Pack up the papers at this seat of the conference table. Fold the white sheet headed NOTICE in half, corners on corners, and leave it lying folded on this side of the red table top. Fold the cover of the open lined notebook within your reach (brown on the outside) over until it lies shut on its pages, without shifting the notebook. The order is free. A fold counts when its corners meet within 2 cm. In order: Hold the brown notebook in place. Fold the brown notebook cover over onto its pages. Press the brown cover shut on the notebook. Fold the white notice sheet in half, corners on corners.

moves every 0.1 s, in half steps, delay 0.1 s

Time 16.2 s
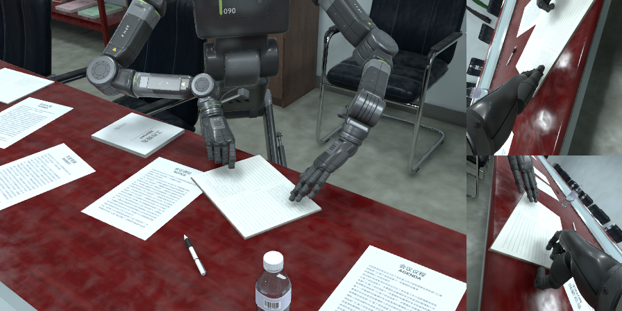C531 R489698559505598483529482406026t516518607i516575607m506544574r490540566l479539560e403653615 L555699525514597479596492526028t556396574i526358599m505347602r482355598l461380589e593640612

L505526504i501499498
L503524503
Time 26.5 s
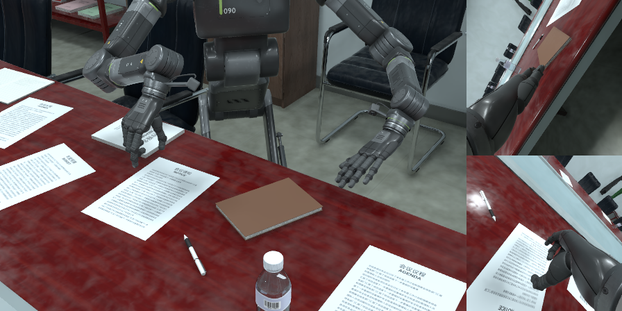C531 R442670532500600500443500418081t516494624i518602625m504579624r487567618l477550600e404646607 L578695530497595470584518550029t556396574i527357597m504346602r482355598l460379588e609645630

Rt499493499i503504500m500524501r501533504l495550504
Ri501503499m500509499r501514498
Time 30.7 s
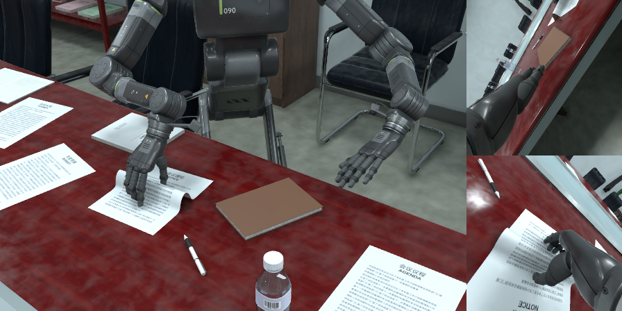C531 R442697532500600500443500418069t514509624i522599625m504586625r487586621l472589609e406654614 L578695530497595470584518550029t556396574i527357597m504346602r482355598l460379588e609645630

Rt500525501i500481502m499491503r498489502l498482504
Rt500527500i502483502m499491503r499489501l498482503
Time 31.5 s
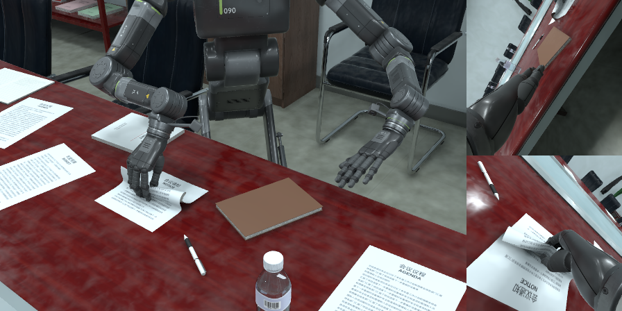C531 R442696532499600498443497418000t516550621i522566628m503563627r487557622l467570613e406654614 L578695530497595470584518550029t556396574i527357597m504346602r482355598l460379588e609645630

Rt499493502i498485496r500497499
Ri499491497m501493497l501498500
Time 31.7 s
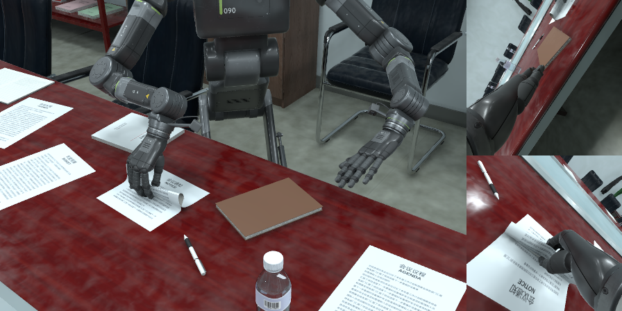C531 R442697532499600498443498418000t516543623i522559626m504557626r488553620l467568613e406654614 L578695530497595470584518550029t556396574i527357597m504346602r482355598l460379588e609645630

Ri499492497
Ri499488496
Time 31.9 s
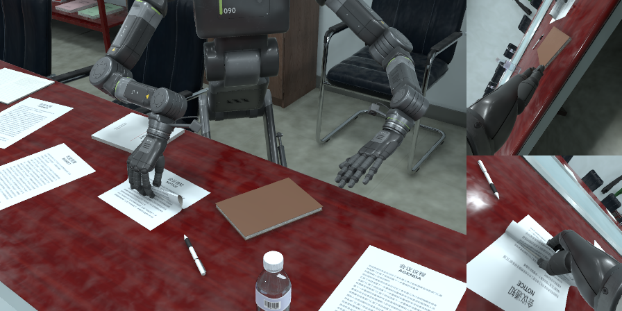C531 R442697532499600498443498418000t516541624i521557626m504555625r488552620l468567613e406654614 L578695530497595470584518550029t556396574i527357597m504346602r482355598l460379588e609645630

R501512507t498502500i499485494
R501494507i499484494
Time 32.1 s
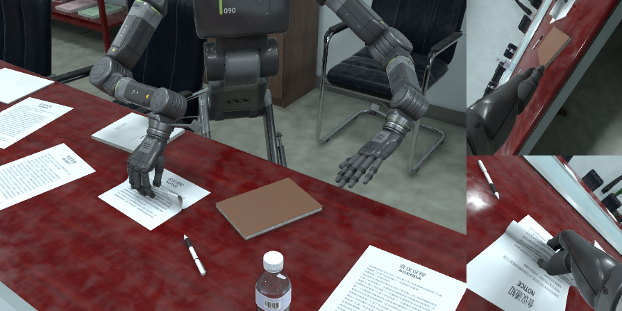C531 R442697532499600498443498418000t516540624i521554625m504554624r488552620l468567613e406654614 L578695530497595470584518550029t556396574i527357597m504346602r482355598l460379588e609645630

R500470506t498504499i500492497
R498436504i500499499
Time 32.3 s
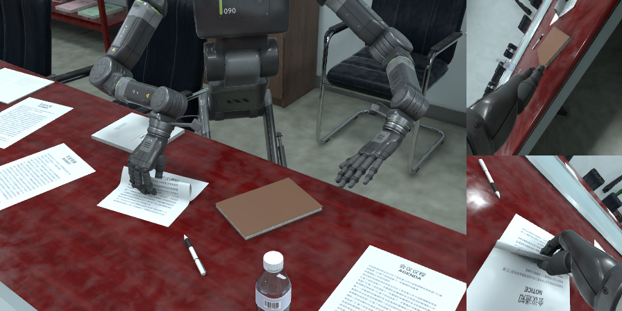C531 R442694533499600499443499418000t515537625i521550624m505554624r488552620l468567613e405654614 L578696530497595470584518551029t556396574i527357597m504346602r482355598l460379588e609645630

R497418503497500503500t500505498i500501500
R496412498488498508500i500501500
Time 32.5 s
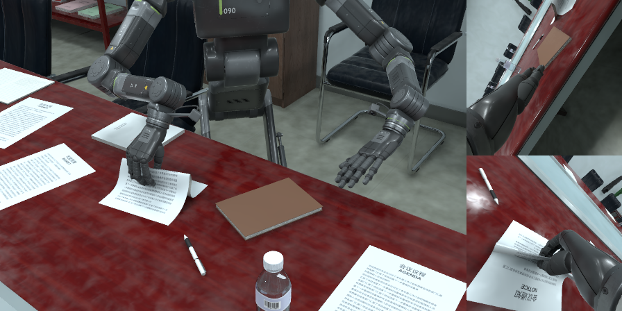C531 R442685533499600498443498418000t515538625i521552624m505553624r488552620l468567613e404652612 L578695530497595470584518550029t556396574i527357597m504346602r482355598l460379588e609645630

R495418496481498514500t501503499e487476486
R494432493476498516500
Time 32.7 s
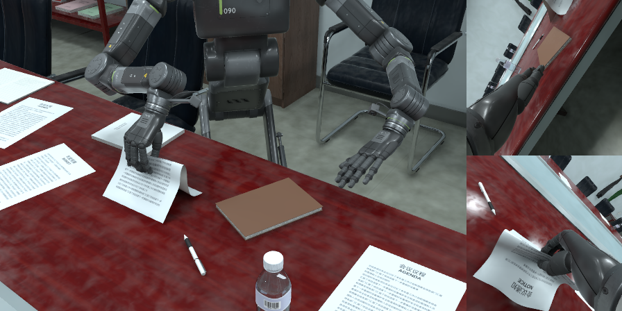C531 R441676532494599491444489418000t515538624i521553624m505553624r488552620l468567613e403649611 L578695530497595470584518550029t556396574i527357597m504346602r482355598l460379588e609645630

R493448491473498519500
R489470489473498519500
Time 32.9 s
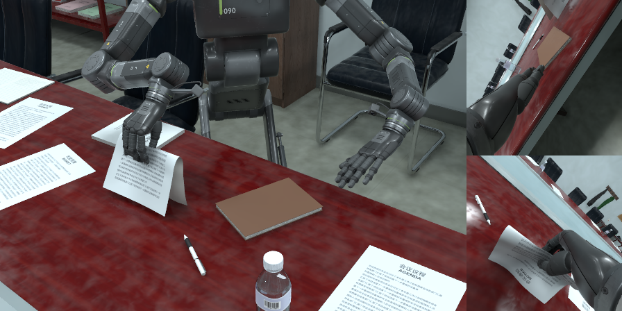C531 R440670531487597482446478419000t515539624i521553624m505553624r488552620l468567613e402648610 L578695530497595470584518550029t556396574i527357597m504346602r482355598l460379588e609645630

R490482487473498519500
R494494493483500510500
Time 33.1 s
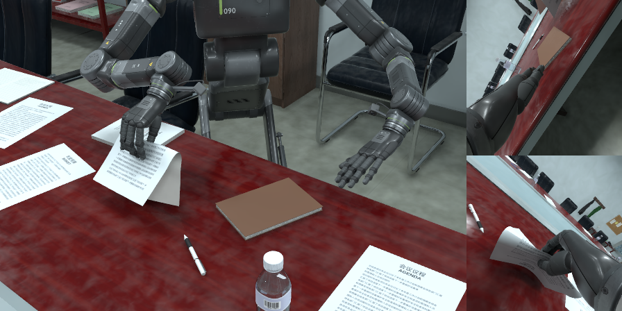C531 R439667529480594472448466422000t515539624i521553624m505553624r488552620l468567613e401648611 L578695530497595470584518550029t556396574i527357597m504346602r482355598l460379588e609645630

R498498499494500504500
hold
